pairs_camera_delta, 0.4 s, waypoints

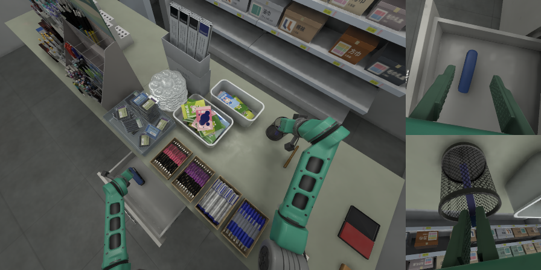R 353 -55 633, 7 -23 97, -99 -12 5, 10. L -450 229 829, -35 0 94, 71 -65 26, 56. Base. Camera 1057, 0 -37 -93

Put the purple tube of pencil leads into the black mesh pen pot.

R: position x=+1 y=+5 z=+13 rotation rx=+0.1 ry=+0.0 rz=+0.0 grip=+15 | L: position x=+0 y=+0 z=+0
